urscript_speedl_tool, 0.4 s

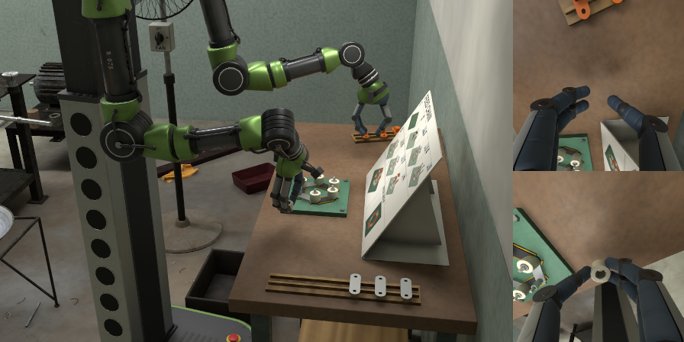R 57 743 1335, -7 99 7, -56 2 -83, 17, tips 0 -17 145, 12 17 147, -12 18 147. L 318 725 1728, 0 100 0, 94 0 -35, 25, tips 0 22 145, 12 -20 146, -12 -21 147. Base. Camera 820, -1 44 90, 100 3 0

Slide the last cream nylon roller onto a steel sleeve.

speedl(in_tool([-0.080, -0.206, 0.000, 0.02, -0.17, 0.43]), a=5) # right
rq_move(250) # right
set_thumb([0.000, 0.000, 0.000]) # right
set_index([0.000, 0.000, 0.000]) # right
set_middle([0.000, 0.000, 0.000]) # right
speedl(in_tool([0.001, 0.000, 0.001, 0.00, 0.00, 0.00]), a=5) # left
rq_move(205) # left
set_thumb([0.000, 0.000, 0.000]) # left
set_index([0.000, 0.000, 0.000]) # left
set_middle([0.000, 0.000, 0.000]) # left
set_base([0.000, 0.000, 0.000])
